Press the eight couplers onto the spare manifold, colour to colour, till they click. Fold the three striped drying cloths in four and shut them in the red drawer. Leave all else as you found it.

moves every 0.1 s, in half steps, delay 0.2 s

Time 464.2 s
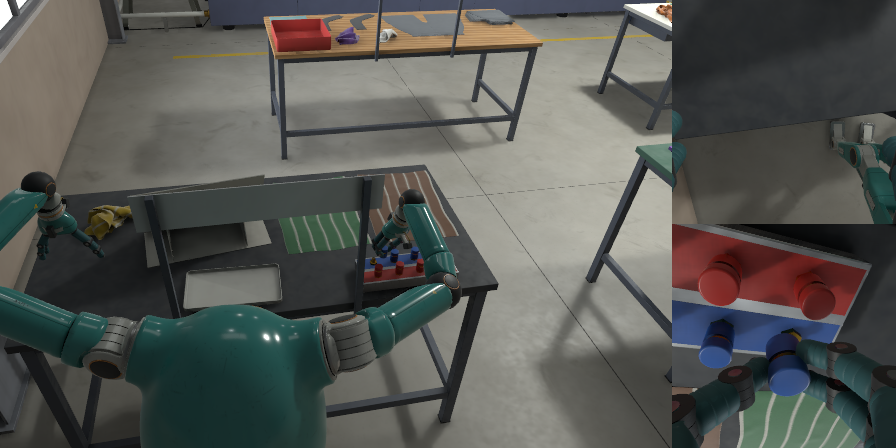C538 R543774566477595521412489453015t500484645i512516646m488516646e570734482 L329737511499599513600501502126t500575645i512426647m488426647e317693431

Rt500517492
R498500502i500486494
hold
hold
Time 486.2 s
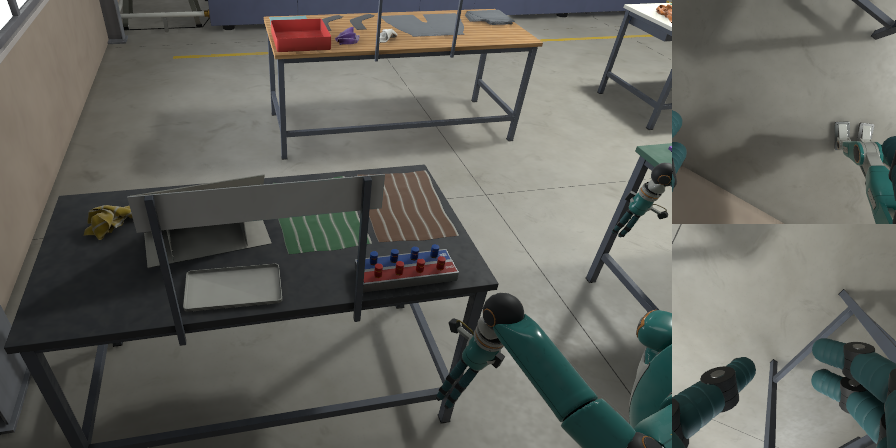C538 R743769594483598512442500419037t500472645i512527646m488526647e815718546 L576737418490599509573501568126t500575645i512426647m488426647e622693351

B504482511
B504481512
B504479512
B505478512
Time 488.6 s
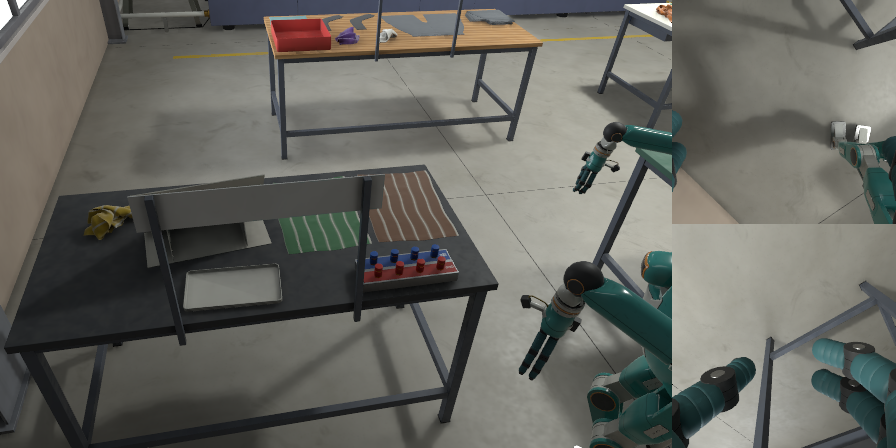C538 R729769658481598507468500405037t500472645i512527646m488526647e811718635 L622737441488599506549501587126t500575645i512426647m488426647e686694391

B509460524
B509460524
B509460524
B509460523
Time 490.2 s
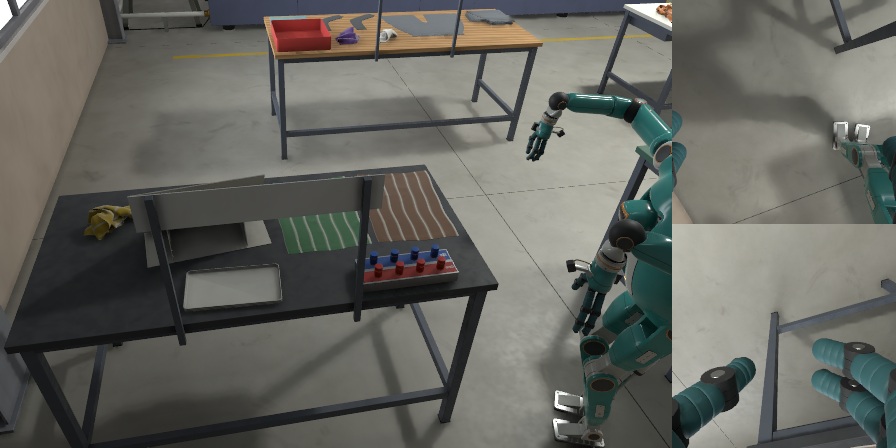C538 R698769713480598501497500400037t500472645i512527646m488526647e784718715 L657737474487599502523501597126t500575645i512426647m488426647e733694445

B509461523
B508461523
B508461522
B509461522
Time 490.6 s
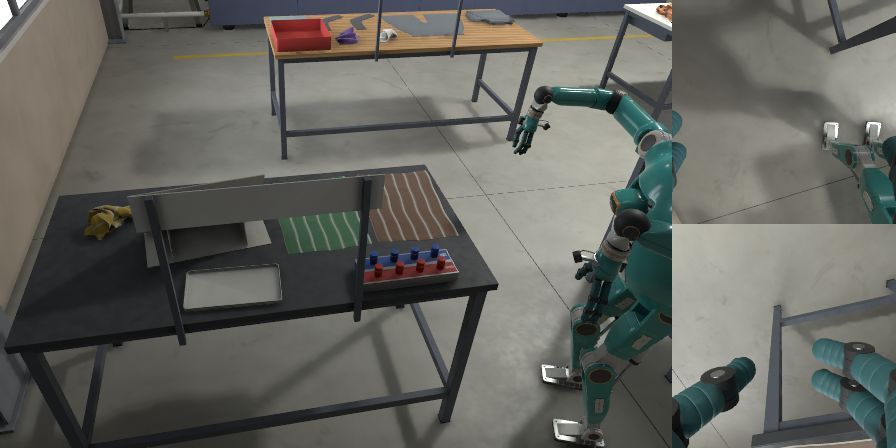C538 R688769725480598499504500400037t500472645i512527646m488526647e773718732 L664737483487599501516501599126t500575645i512426647m488426647e742694459

B509462522
B508463522
B508464521
B508465520
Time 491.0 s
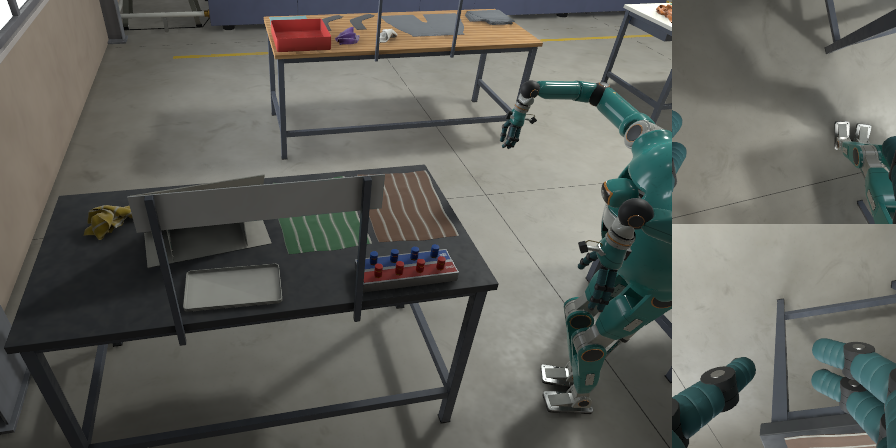C538 R678769736480598498510500401037t500472645i512527646m488526647e763718749 L670737494487599500509501600126t500575645i512426647m488426647e749694474

B508466520
B508466520
B508466520
B507468519
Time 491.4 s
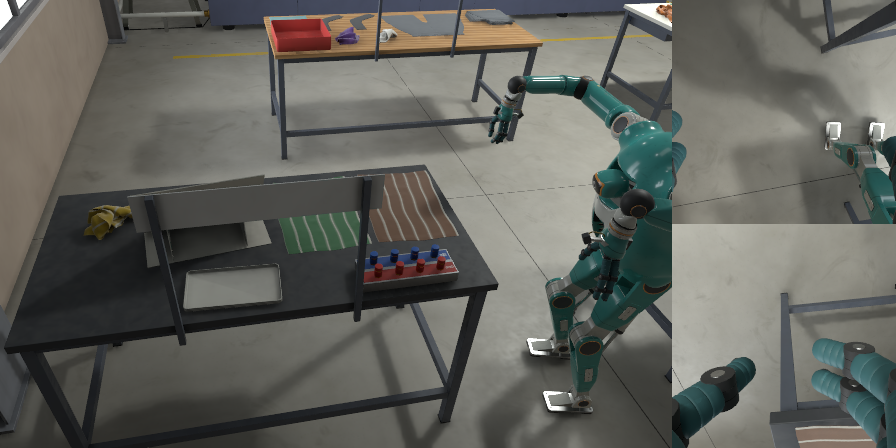C538 R668769745480598497517500401037t500472645i512527646m488526647e752718763 L675737502487599500503501600126t500575645i512426647m488426647e755694488

B507469518
B507470517
B506470517
B506471517
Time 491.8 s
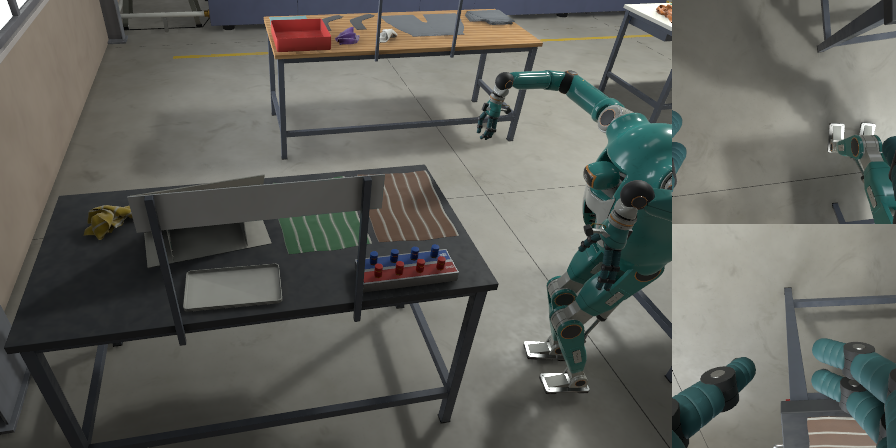C538 R659769753480598496522500402037t500472645i512527646m488526647e741718775 L679737511487599499497501600126t500575645i512426647m488426647e760694501

B506473516
B506474515
B506475515
B505476514
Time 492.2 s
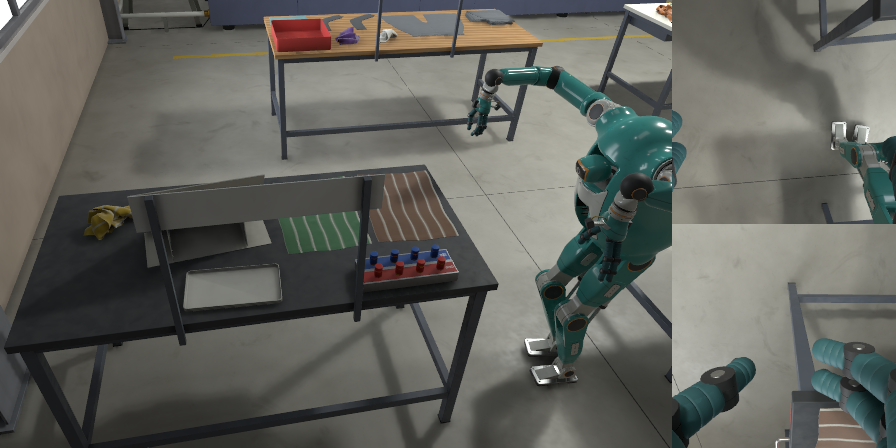C538 R650769759480598495527500404037t500472645i512527646m488526647e731718786 L683737519487599498492501600126t500575645i512426647m488426647e763694513

B505477513
B505478512
B504480512
B504481511
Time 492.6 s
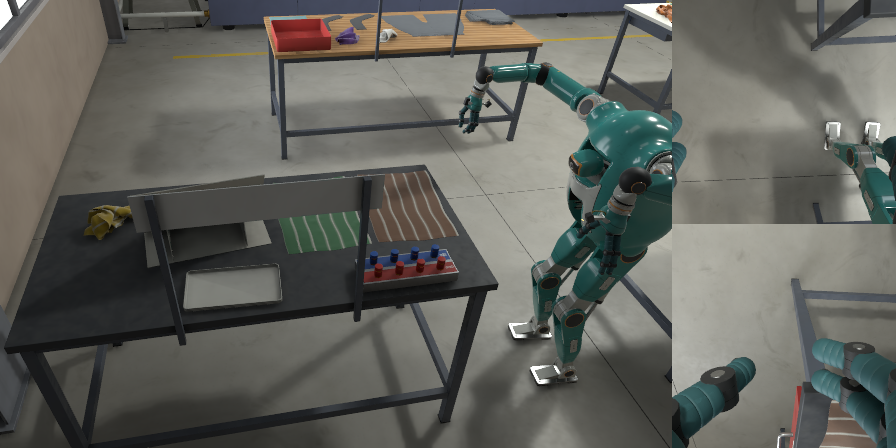C538 R642769764480598494531500405037t500472645i512527646m488526647e723718794 L685737526487599498488501599126t500575645i512426647m488426647e766694523

B504482511
B503484510
B503485509
B503486507
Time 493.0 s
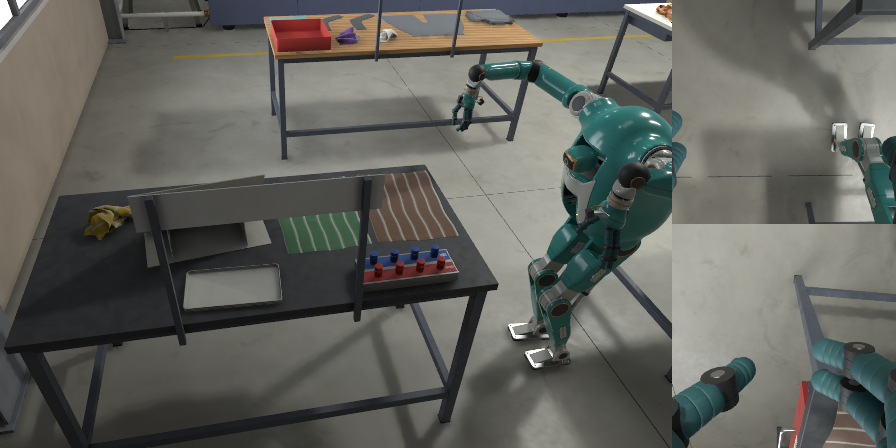C538 R636769768481598493534500406037t500472645i512527646m488526647e716718800 L687737531487599497485501599126t500575645i512426647m488426647e768693530

B503488507
B502489506
B502491506
B502492505
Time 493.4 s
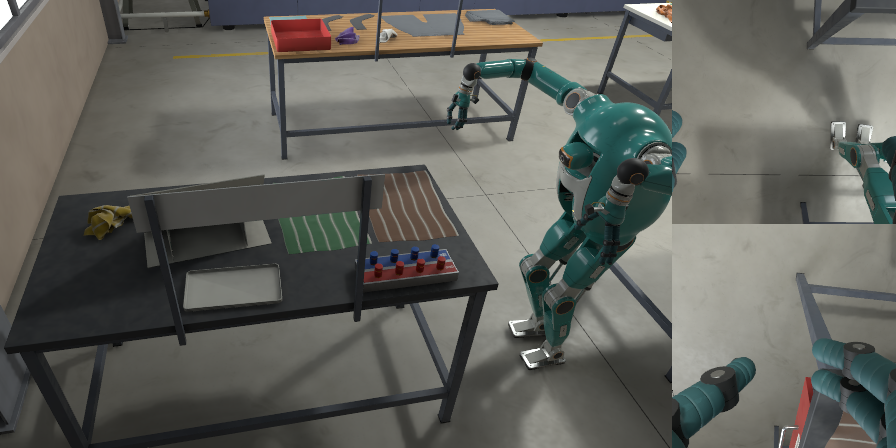C538 R631769771481598493536500407037t500472645i512527646m488526647e711718804 L688737535487599497482501598126t500575645i512426647m488426647e769693536

B501493504
B501495503
B501496502
hold
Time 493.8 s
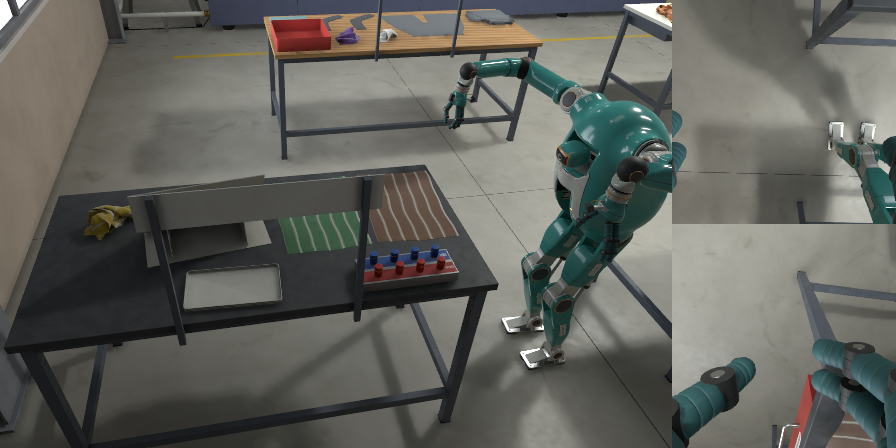C538 R629769772481598492538500407037t500472645i512527646m488526647e708718807 L688737537487599497481501598126t500575645i512426647m488426647e769693539

hold
B500499501
B500497502
B499495503
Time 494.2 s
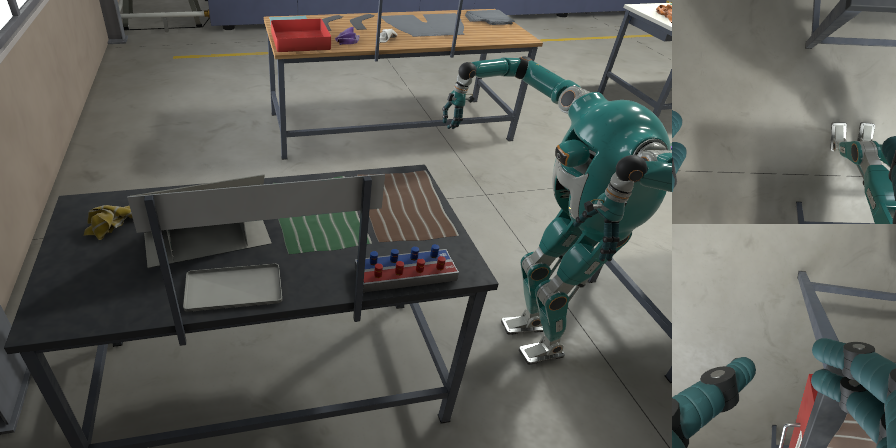C538 R628769772481598492538500407037t500472645i512527646m488526647e707718807 L688737538487599497481501598126t500575645i512426647m488426647e769693540

B499494504
B499492505
B498490506
B498489507
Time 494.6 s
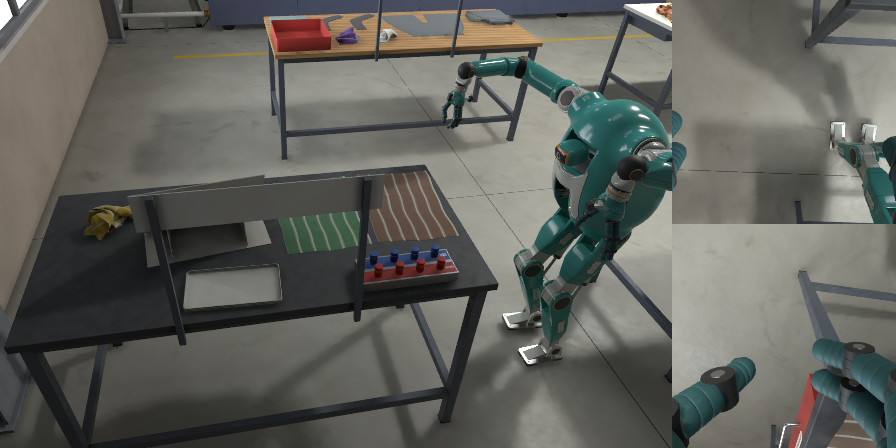C538 R627769773481598492539500408037t500472645i512527646m488526647e706718809 L690737539487599496480501598126t500575645i512426647m488426647e771693542

B498487508
B498485509
B497483510
B497482511
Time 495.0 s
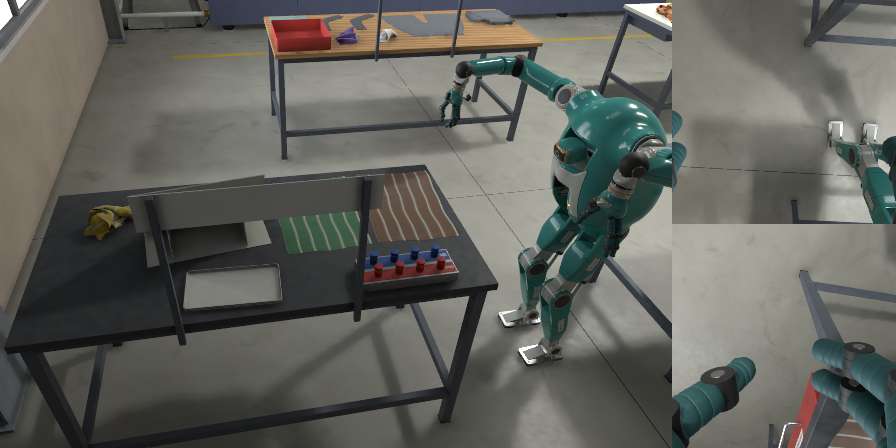C538 R625769775481598492541500409037t500472645i512527646m488526647e702718813 L693737543487599496478501597126t500575645i512426647m488426647e774693548

B497481512
B496479513
B496477514
B496475516
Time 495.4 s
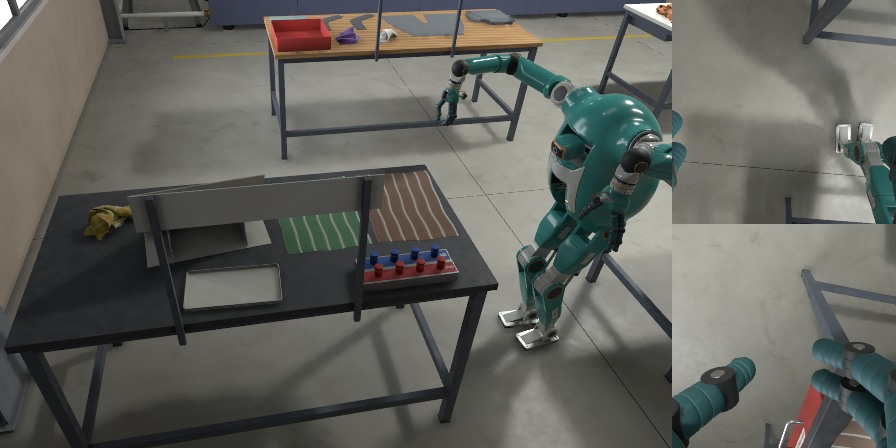C538 R621769779481598491544500410037t500472645i512527646m488526647e697718820 L697737549487599496474501597126t500575645i512426647m488426647e778693557

B496474516
B496473517
B496472518
B495470519
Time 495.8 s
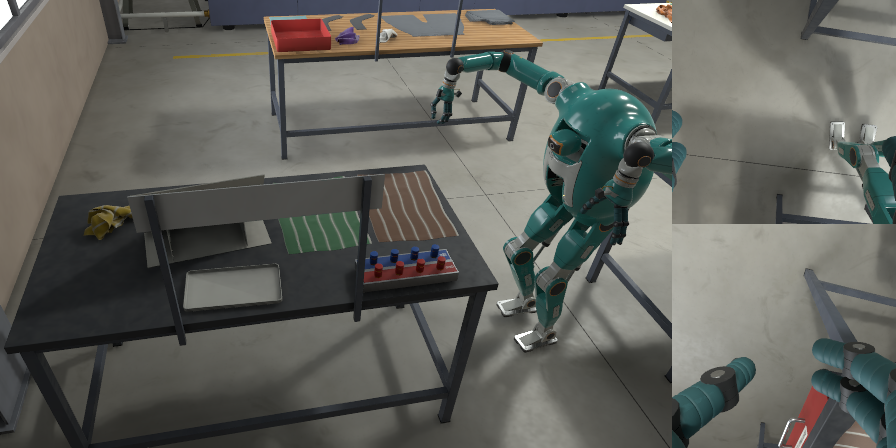C538 R616769784482598490548500412037t500472645i512527646m488526647e690718828 L703737557487599495470501595126t500575645i512426647m488426647e783694570

B495469519
B495468519
B495467520
B495466521
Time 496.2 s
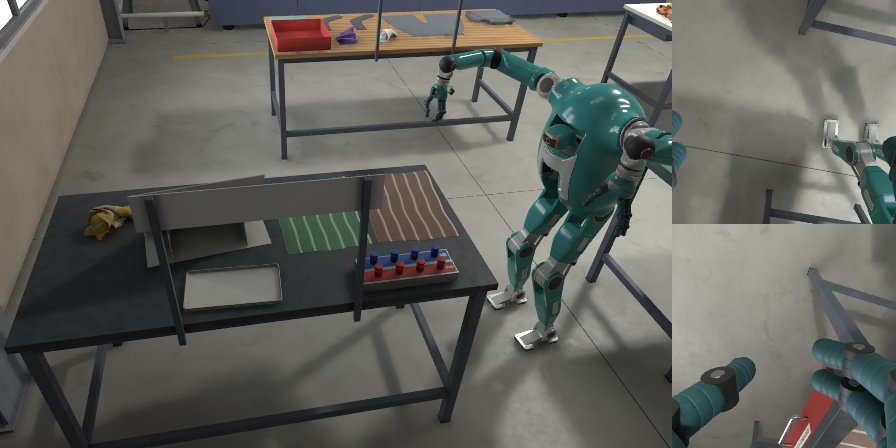C538 R610769789482598489553500415037t500472645i512527646m488526647e680718838 L709737568488599494464501593126t500575645i512426647m488426647e789694585

B494465522
B494464523
B494463523
B494462523
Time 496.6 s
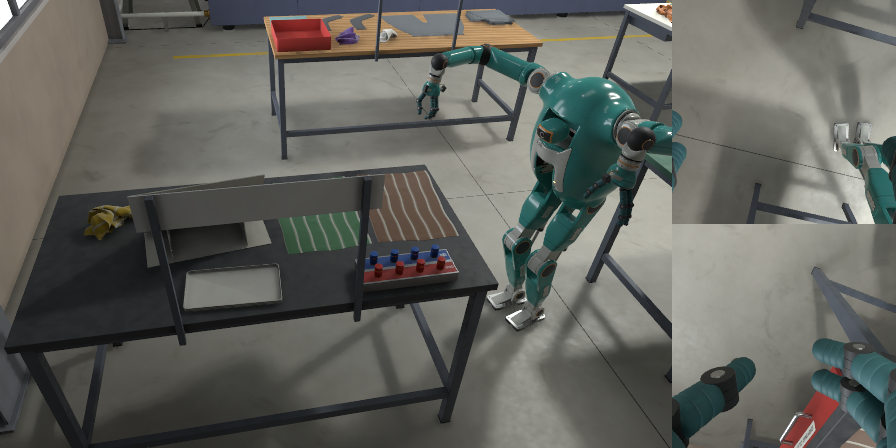C538 R602769794483598488558500419037t500472645i512527646m488526647e669718847 L715737580488599494458501591126t500575645i512426647m488426647e794694603

B494461524
B495461524
B494461524
B494460525
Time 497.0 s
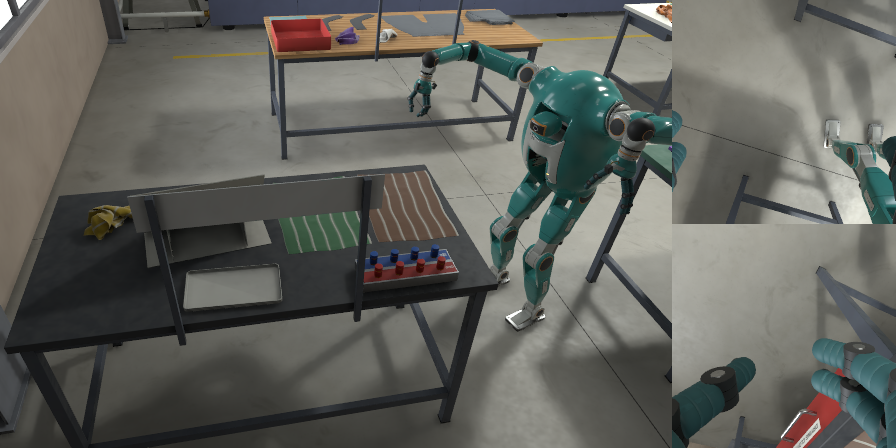C538 R593769799484598487564500423037t500472645i512527646m488526647e656718858 L721737594489599493452501588126t500575645i512426647m488426647e798694623

B494459525
B494459525
B494459525
B494459526
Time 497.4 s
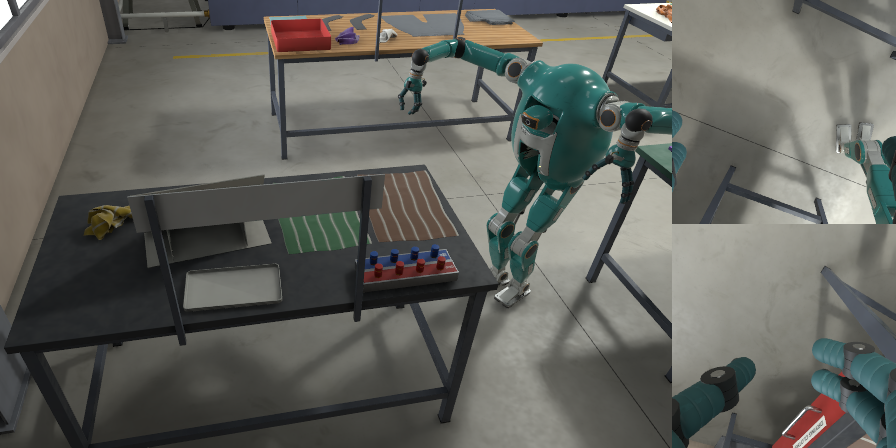C538 R583769804485598486570500428037t500472645i512527646m488526647e642718867 L727737609489599492445501584126t500575645i512426647m488426647e801694644

B494459526
B494459525
B493459525
B493459526
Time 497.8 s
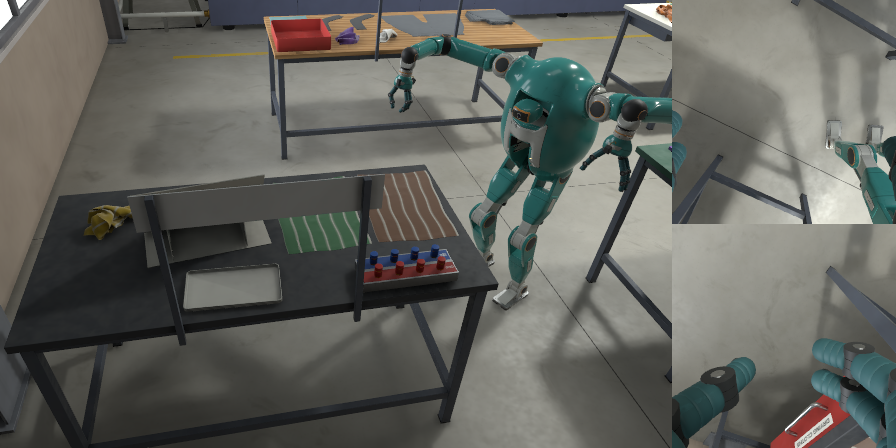C538 R573769808486598485575500434037t500472645i512527646m488526647e626718876 L731737625490599491439501579126t500575645i512426647m488426647e802694665

B494459525
B494459525
B494460525
B494461524
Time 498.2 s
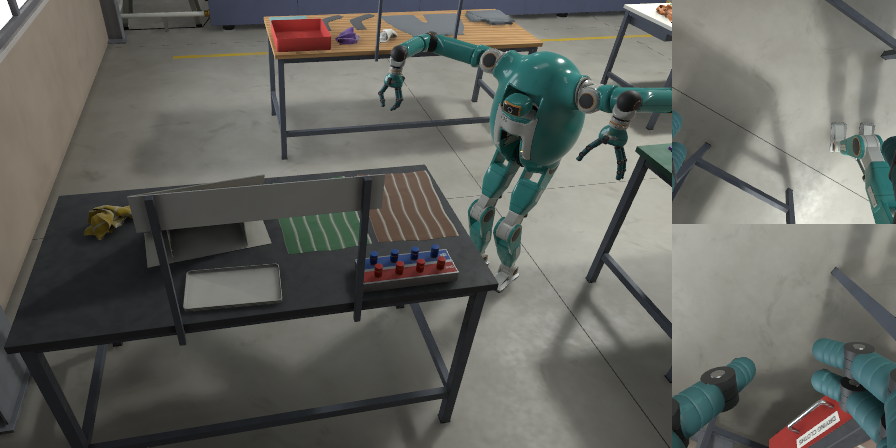C538 R562769812487598484580500440037t500472645i512527646m488526647e610718883 L734737641490599490433501574126t500575645i512426647m488426647e802694687

B494462524
B494462524
B494462524
B495463522
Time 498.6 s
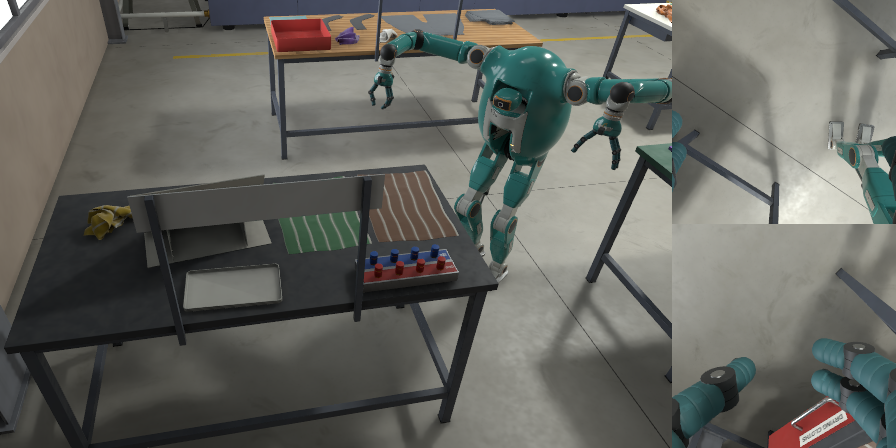C538 R552769814489598483584500446037t500472645i512527646m488526647e594718889 L736737657491599490428501569126t500575645i512426647m488426647e801694707

B495464522
B495465522
B494466521
B495467520
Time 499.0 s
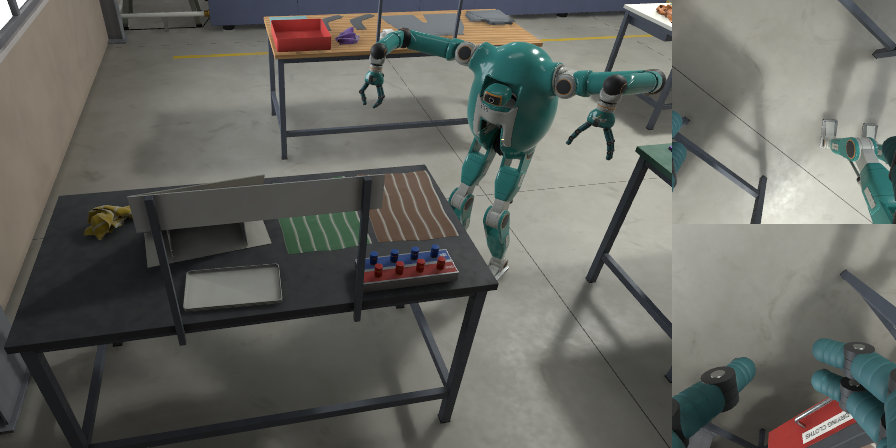C538 R542769816490598482588500452037t500472645i512527646m488526647e579718893 L736737671492599489423501564126t500575645i512426647m488426647e797694726

B495468520
B495469519
B495471518
B496472517
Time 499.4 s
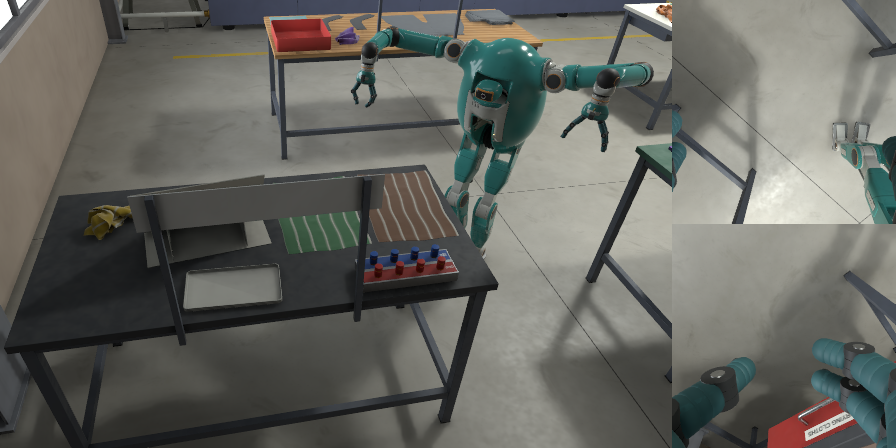C538 R533769817491598482590500457037t500472645i512527646m488526647e566718896 L736737684493599489419501559126t500575645i512426647m488426647e794694742

B496473517
B496475516
B496476515
B496477514
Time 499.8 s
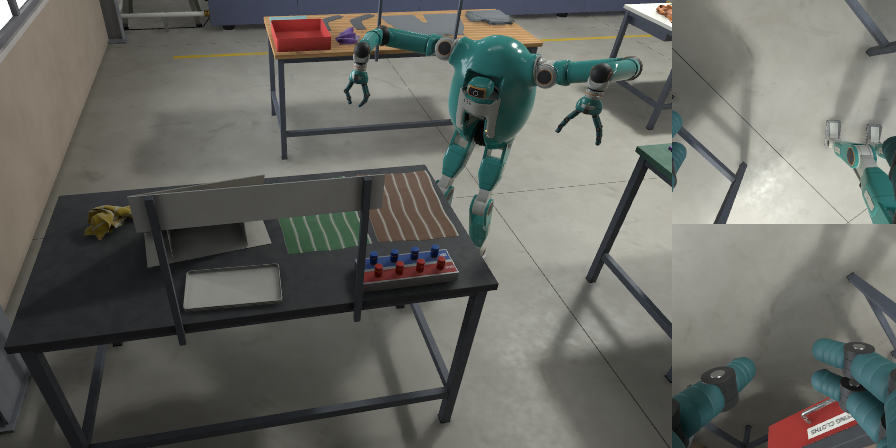C538 R525769817492598481593500462037t500472645i512527646m488526647e555718898 L735737695493599488417501555126t500575645i512426647m488426647e790694756

B497479513
B497481512
B497483511
B497484510
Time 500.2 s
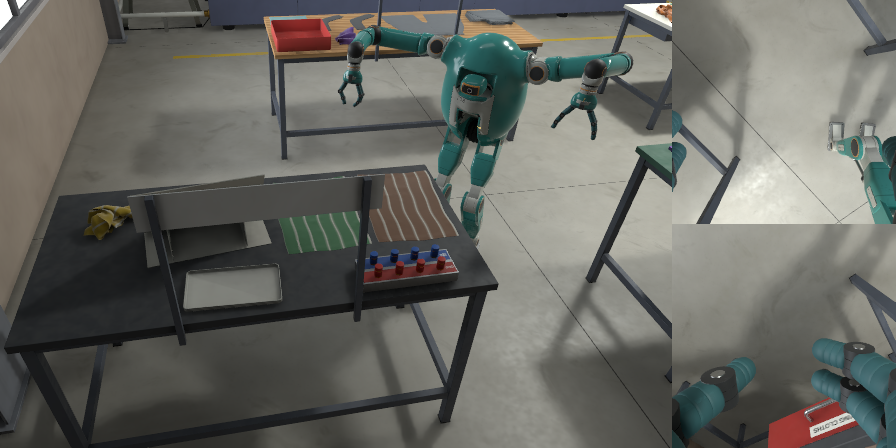C538 R519769817493598481594500466037t500472645i512527646m488526647e545718899 L733737704494599488414501552126t500575645i512426647m488426647e786694767

B498486509
B498487508
B498489506
B498491505
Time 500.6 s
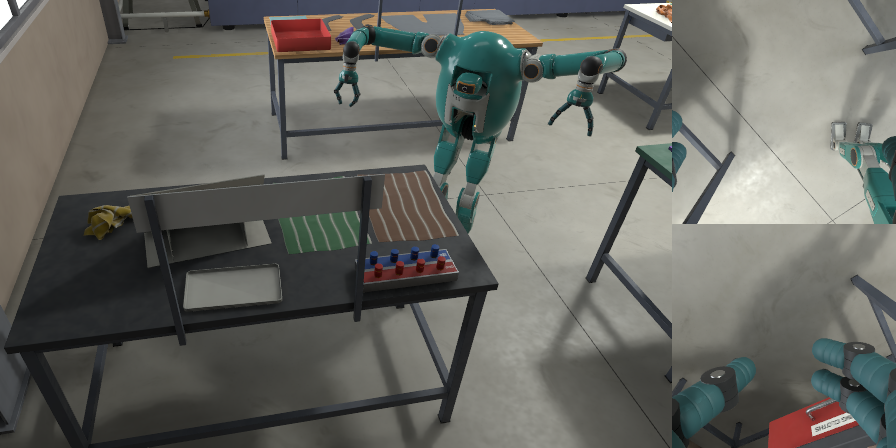C538 R515769817493598480595500469037t500472645i512527646m488526647e539718899 L733737710494599488413501549126t500575645i512426647m488426647e783693774

B499493505
B499494504
hold
B500498501
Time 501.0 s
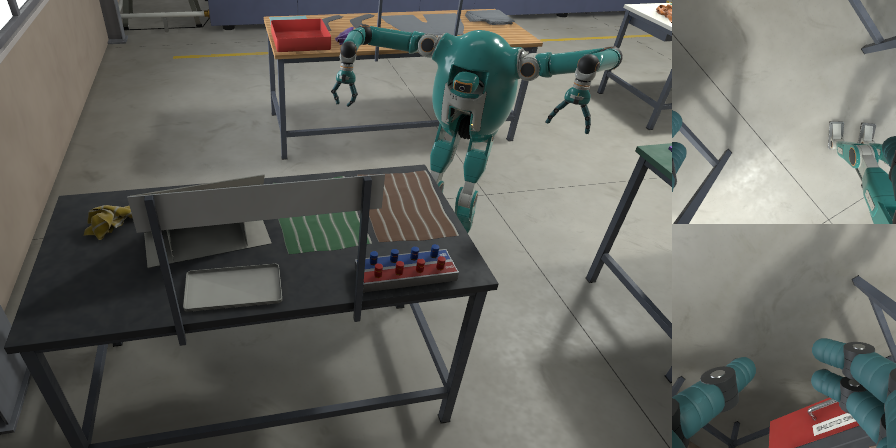C538 R513769816494598480596500470037t500472645i512527646m488526647e536718900 L732737714494599488412501548126t500575645i512426647m488426647e782693778

hold
B500497502
B501495504
B503492507
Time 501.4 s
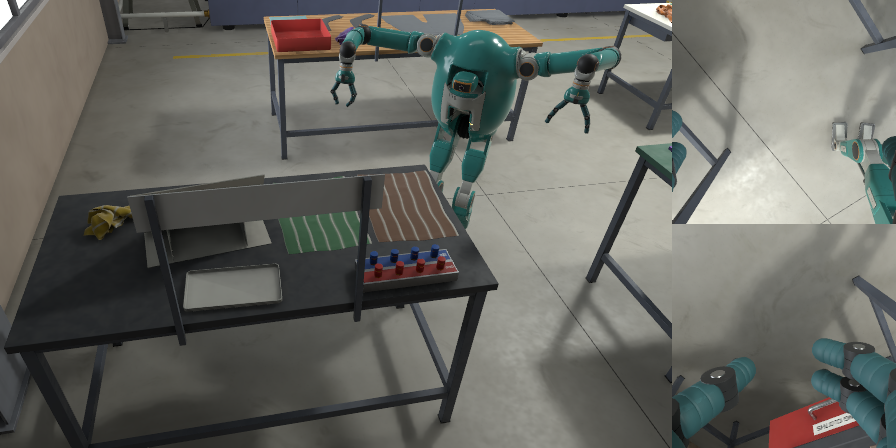C538 R512769816494598480596500471037t500472645i512527646m488526647e535718900 L732737714494599488412501547126t500575645i512426647m488426647e781693778

B504489509
B504486511
B505483513
B506481515
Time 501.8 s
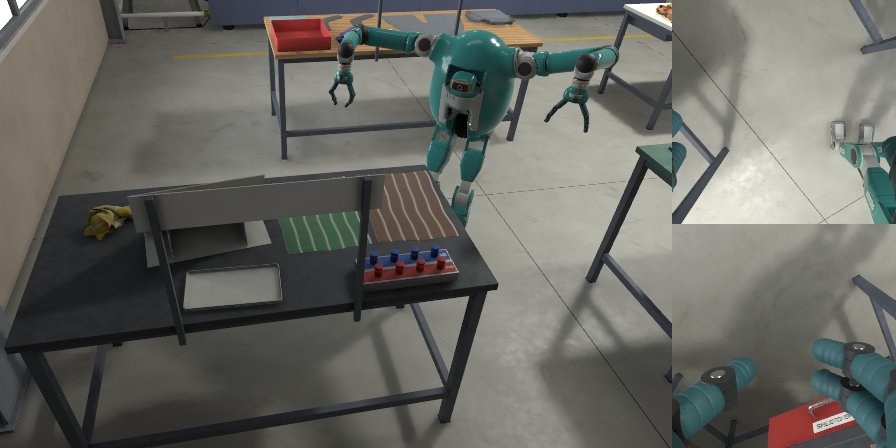C538 R509769814494598480596500473037t500472645i512527646m488526647e529718897 L731737716495599488411501545126t500575645i512426647m488426647e779693782

B507479517
B507477519
B508474521
B509472523
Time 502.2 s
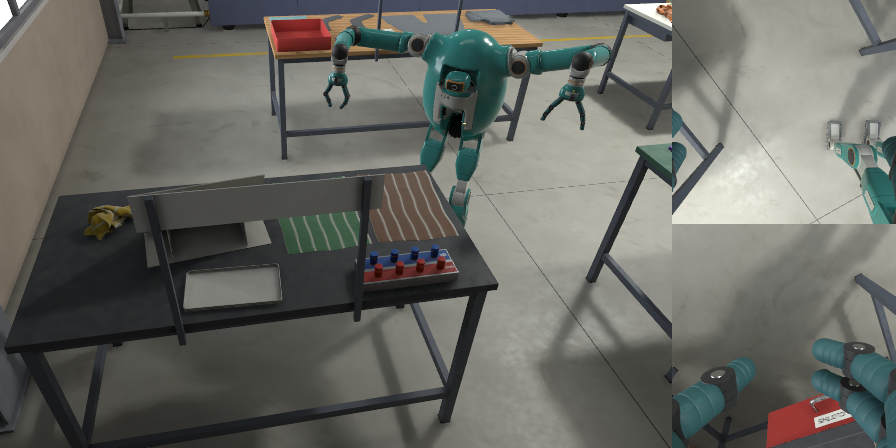C538 R502769808495598480597500477037t500472645i512527646m488526647e518718892 L729737721495599487409501541126t500575645i512426647m488426647e773694790

B510470524
B510469525
B511467527
B511466528
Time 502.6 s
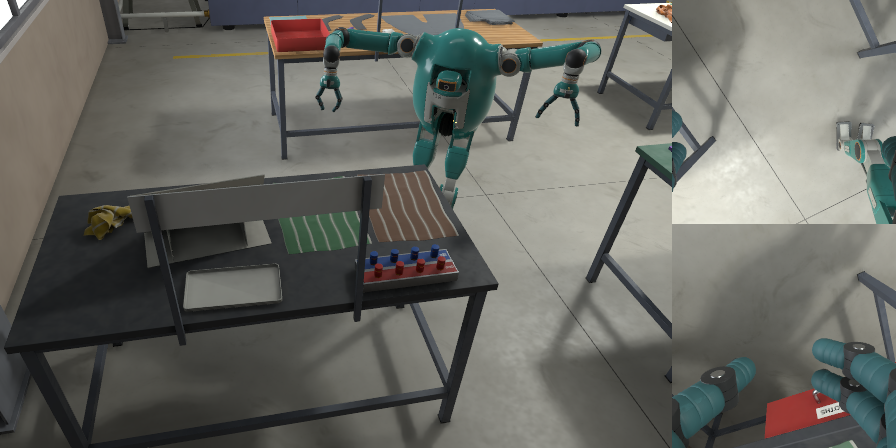C538 R493769799496598480599500484037t500472645i512527646m488526647e502718883 L725737728496599487406501535126t500575645i512426647m488426647e764694800

B512464529
B512463530
B512462531
B513462531
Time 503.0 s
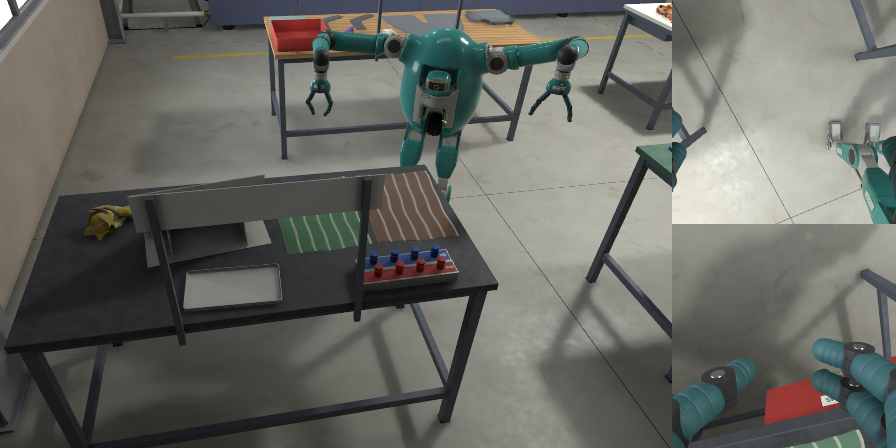C538 R483769786498598480600500493037t500472645i512527646m488526647e484718871 L720737736497599487404501526126t500575645i512426647m488426647e753694811

B513461532
B513461532
B513460532
B513460532
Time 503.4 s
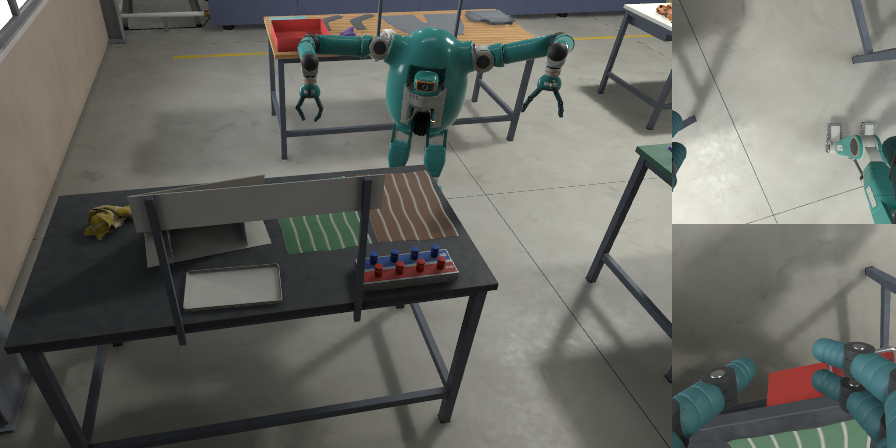C538 R473769771500598480600500503037t500472645i512527646m488526647e466718856 L714737744498599487401501517126t500575645i512426647m488426647e739694822

B513461532
B513461532
B513462531
B512463530
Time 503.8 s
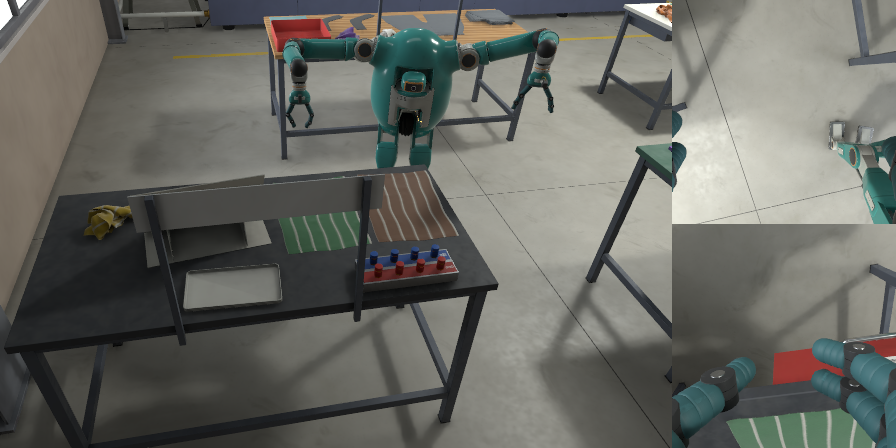C538 R464769756502598480599500512037t500472645i512527646m488526647e449718839 L706737752500599486400501507126t500575645i512426647m488426647e724694832

B512464529
B512464529
B511466528
B510468526
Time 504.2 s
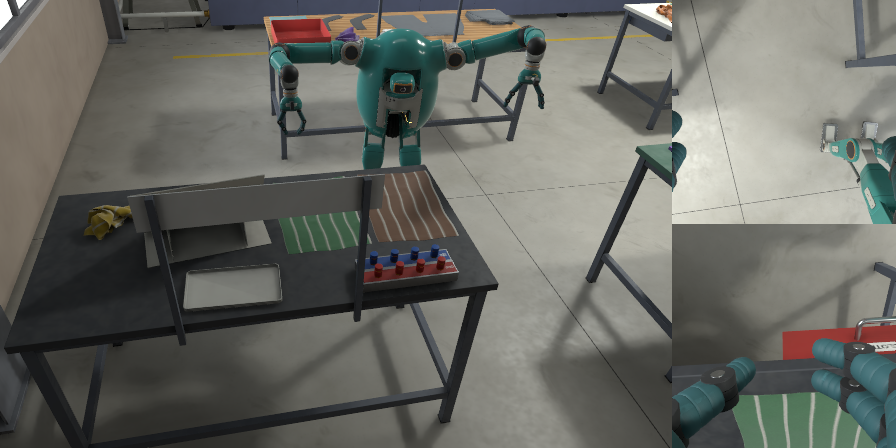C538 R457769740504598480598500521037t500472645i512527646m488526647e435718822 L699737759501599487400501498126t500575645i512426647m488426647e709694839

B510470525
B509471523
B508473522
B508475520
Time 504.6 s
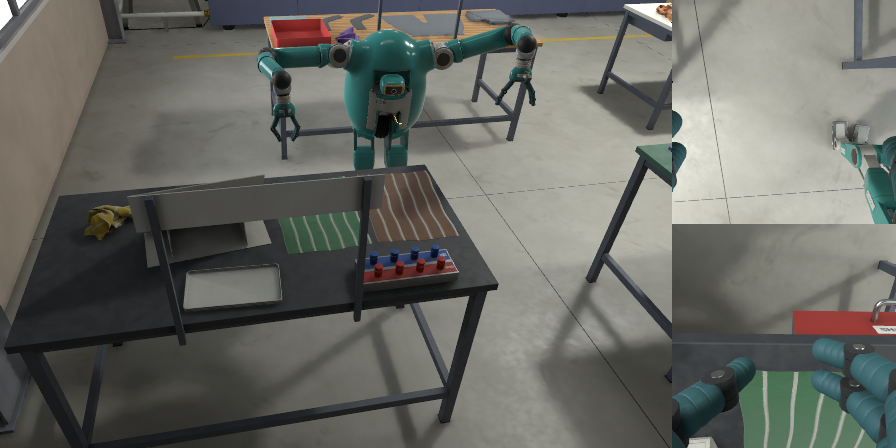C538 R453769726506598480596500529037t500472645i512527646m488526647e424718807 L692737764502599487400501490126t500575645i512426647m488426647e696694845

B508478518
B506480516
B505483514
B505485512
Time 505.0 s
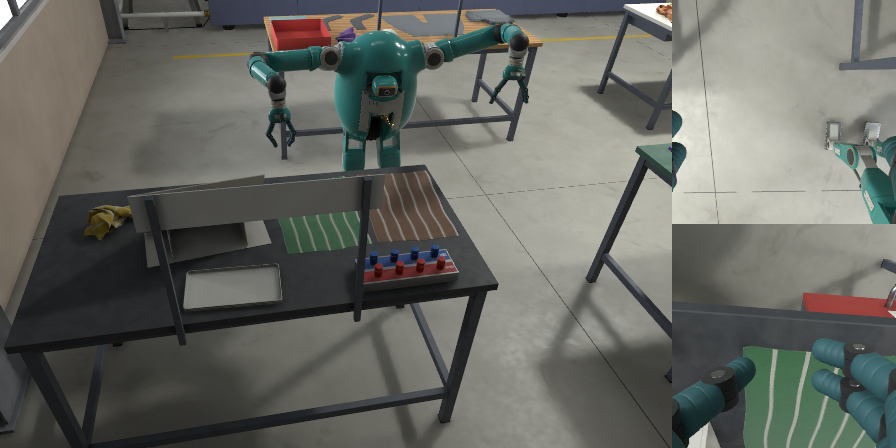C538 R450769716507598481594500534037t500472645i512527646m488526647e417718795 L686737767503599487401501484126t500575645i512426647m488426647e687694848

B504488510
B503491508
B502493505
B501496503
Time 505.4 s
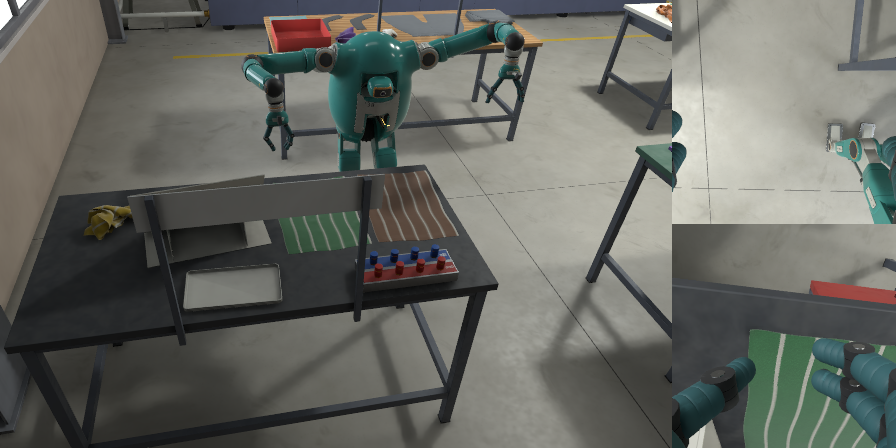C538 R448769709508598481593500538037t500472645i512527646m488526647e414718788 L683737769503599487402501481126t500575645i512426647m488426647e681693850

hold
hold
hold
hold
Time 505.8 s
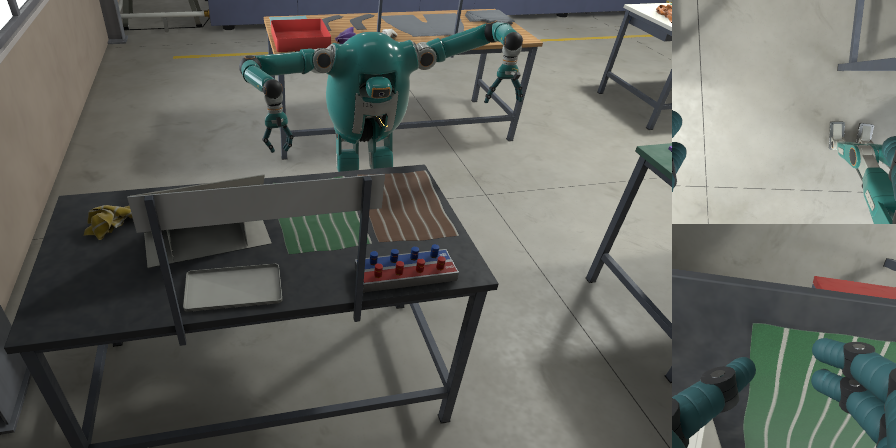C538 R448769708508598481592500538037t500472645i512527646m488526647e413718787 L682737769504599487402501480126t500575645i512426647m488426647e680693850

hold
E500503
E500518
E500537
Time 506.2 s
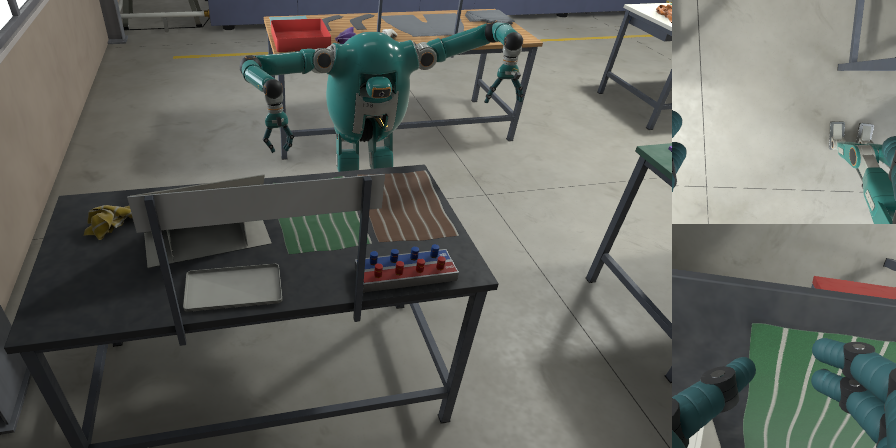C538 R448769708508598481592500538037t500472645i512527646m488526647e413718787 L683737769503599487402501480126t500575645i512426647m488426647e680693850

E500547
E500537
hold
hold
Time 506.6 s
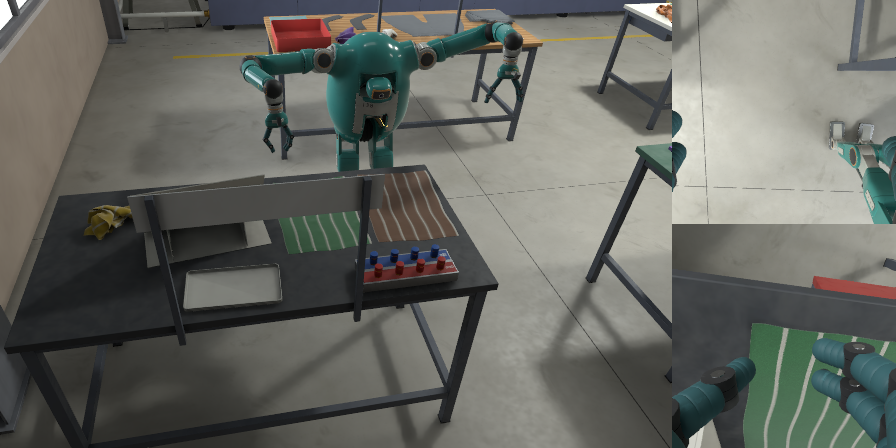C538 R448769708508598481592500538037t500472645i512527646m488526647e413718787 L683737769503599487402501480126t500575645i512426647m488426647e680693850

hold
hold
hold
hold
E500501
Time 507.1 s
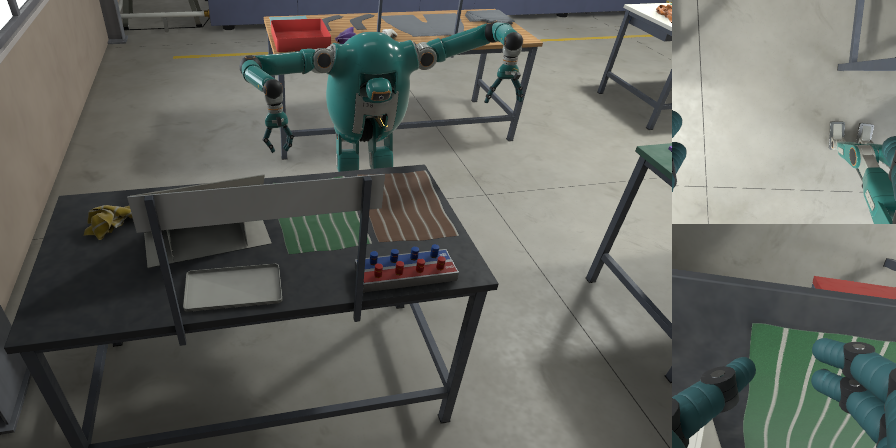C538 R448769708508598481592500538037t500472645i512527646m488526647e413718787 L683737769503599487402501480126t500575645i512426647m488426647e680693850

E500516
E500544
E500577
E500599
E500602
E500584
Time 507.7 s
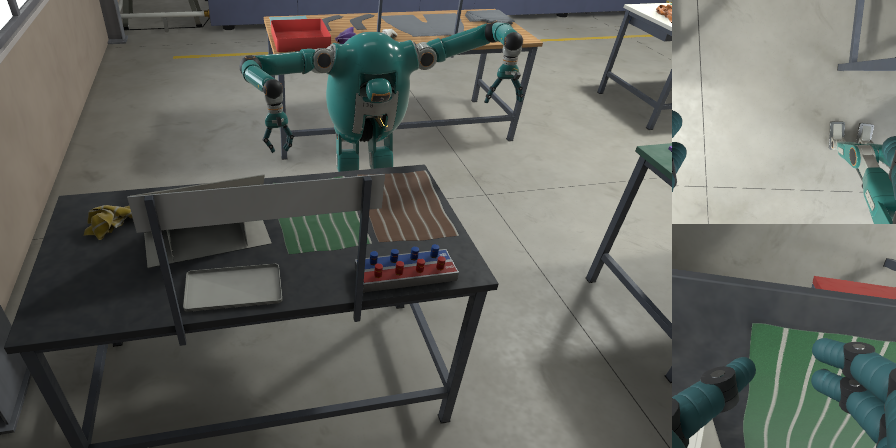C538 R448769708508598481592500538037t500472645i512527646m488526647e413718787 L683737769503599487402501480126t500575645i512426647m488426647e680693850

E500552
hold
hold
hold
